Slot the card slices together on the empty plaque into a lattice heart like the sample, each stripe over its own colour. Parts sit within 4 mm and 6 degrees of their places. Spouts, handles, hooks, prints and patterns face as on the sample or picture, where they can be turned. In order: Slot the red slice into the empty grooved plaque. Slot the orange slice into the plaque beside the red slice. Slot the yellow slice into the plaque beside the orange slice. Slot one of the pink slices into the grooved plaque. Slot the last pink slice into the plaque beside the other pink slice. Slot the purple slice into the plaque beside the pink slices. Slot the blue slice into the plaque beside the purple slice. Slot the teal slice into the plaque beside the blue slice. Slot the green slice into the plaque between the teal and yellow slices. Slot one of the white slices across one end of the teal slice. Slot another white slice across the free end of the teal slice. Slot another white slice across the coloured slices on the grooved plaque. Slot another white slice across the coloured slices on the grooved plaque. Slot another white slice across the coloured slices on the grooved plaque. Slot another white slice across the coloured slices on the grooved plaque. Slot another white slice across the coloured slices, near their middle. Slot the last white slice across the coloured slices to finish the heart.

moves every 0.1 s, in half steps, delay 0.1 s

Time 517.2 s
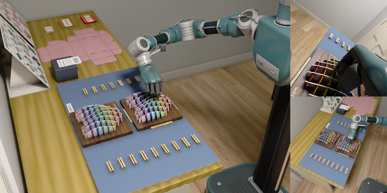C535 R514709546513598484540481411000t521544580i517547624m506543574r490540566l478539560e551673632

R503506497
R502508499
R502508499
R502508499
R503508500
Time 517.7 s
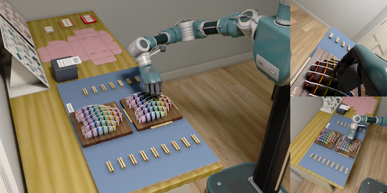C535 R514710546513598484540481411000t521544580i517547624m506543574r490540566l478539560e551674631

hold
hold
R503498500
R503486497
R501482494
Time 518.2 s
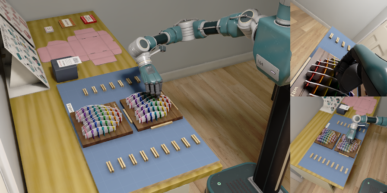C535 R514709546513598485540481411000t521544580i517548625m506543574r490540566l478539560e551674631

R500482487
R493488472i500499500
R489492460
R489504468
R496512483
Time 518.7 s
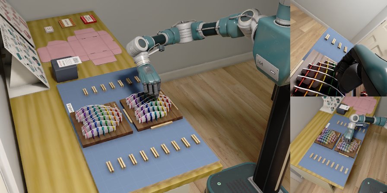C535 R512706540513598485540481411000t521544580i517548624m506543574r490540566l478539560e548674627

R501508494
hold
hold
R502502499
R502504499
R502504499
